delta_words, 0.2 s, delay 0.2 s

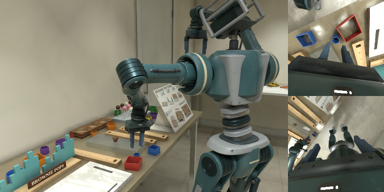R 286 25 1229, 0 100 0, 90 0 44, 110. L -42 445 963, -8 100 0, -88 -7 -46, 35. Base. Camera 527, 0 21 98, 100 2 0

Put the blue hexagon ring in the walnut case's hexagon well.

R right 0 L left 3 down 11 tipnear 1 cw 1 tipleft 1 B500500500
